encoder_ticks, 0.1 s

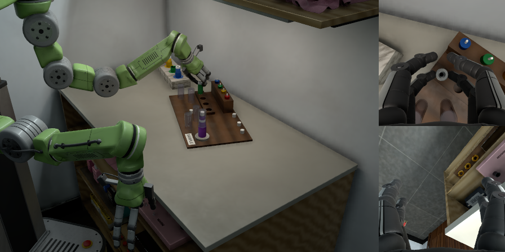R joints 4 9 71 28 127 138 33, 580 -235 840, 0 0 -100, 0 100 0, 126, tips 18 -74 147, 18 74 147, -18 74 147, -18 -74 147. L joints 35 9 48 63 131 104 -98, 537 600 881, 27 54 -80, 89 -45 0, 14, tips 18 15 146, 18 -15 146, -18 -17 147, -18 18 147. Torso joints 606. Base. Camera 920 -890 1556, -25 83 -51, 96 28 -1
2098,2151,2856,2366,3497,3620,2423,126,18,-74,147,18,74,147,-18,74,147,-18,-74,147,2443,2149,2595,2760,3535,3234,936,14,18,15,146,18,-15,146,-18,-17,147,-18,18,147,606,0,0,2048

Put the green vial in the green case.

2098,2151,2856,2366,3497,3620,2423,126,18,-74,147,18,74,147,-18,74,147,-18,-74,147,2443,2151,2601,2759,3531,3242,930,0,18,6,142,18,-2,140,-18,-2,140,-18,3,141,606,0,0,2048
